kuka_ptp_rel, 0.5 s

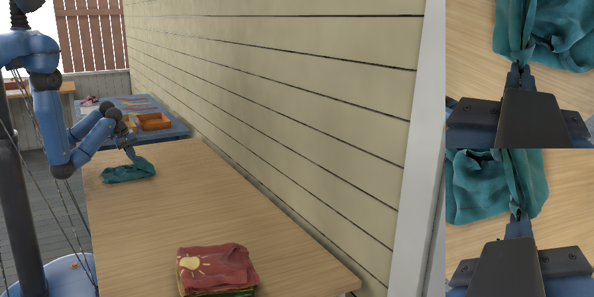R joints -23 -5 132 -5 -109 -67, 406 -96 113, 31 4 -95, 95 -4 31, 4. L joints -32 -1 128 -7 -109 -64, 410 42 114, 31 -6 -95, -95 3 -31, 6. Torso joints 666. Base. Camera -13 -1864 753, 43 84 -33, 89 -46 -3

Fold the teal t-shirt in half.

R: PTP_REL {A1 -4.26, A2 -9.04, A3 2.05, A4 -0.32, A5 5.06, A6 4.72}
R: GRIP(1.3)
L: PTP_REL {A1 -4.96, A2 -8.09, A3 1.98, A4 -0.29, A5 4.01, A6 5.57}
L: GRIP(4.2)
